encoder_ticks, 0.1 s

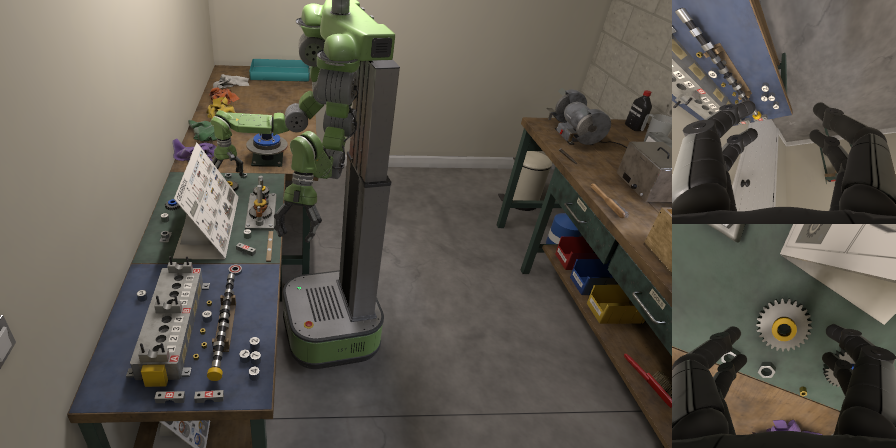R joints 9 -17 46 63 143 114 114, 446 -256 869, 0 0 -100, 94 34 0, 95, tips 19 -56 146, 18 55 146, -18 55 147, -18 -55 146. L joints 62 -24 68 88 124 142 34, 280 569 1130, 18 34 -93, -88 47 0, 64, tips 18 40 146, 18 -40 147, -18 -40 146, -18 40 147. Torso joints 846. Base. Camera 483 1741 2023, -22 -78 -58, -97 23 5
2151,1852,2577,2770,3670,3341,3343,95,19,-56,146,18,55,146,-18,55,147,-18,-55,146,2750,1778,2826,3048,3460,3669,2436,64,18,40,146,18,-40,147,-18,-40,146,-18,40,147,846,0,0,2048

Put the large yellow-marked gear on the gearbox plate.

2147,1869,2540,2762,3690,3303,3396,95,19,-56,146,18,55,146,-18,55,146,-18,-55,146,2750,1778,2826,3047,3459,3669,2436,64,18,40,146,18,-41,147,-18,-41,146,-18,41,147,845,0,0,2048
